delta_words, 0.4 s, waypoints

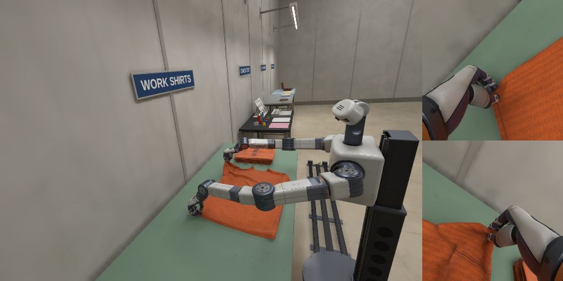R 53 691 1418, -23 97 12, -85 -26 45, 2, tips 15 37 125, 21 54 127, 3 54 126, -13 47 122, -27 49 109. L -162 779 949, 6 100 -3, 87 -6 -50, 10, tips 15 -34 125, 21 -60 126, 4 -59 126, -13 -53 122, -28 -57 109. Base. Camera 795, -4 33 94, 99 11 0

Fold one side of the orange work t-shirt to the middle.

R right 0 close 2t504535483i499478491m501489494r500500500l500500500 L right 2 down 2 near 1 tipaway 0 close 10t500492499i500510499m500509499r500506500l500508500
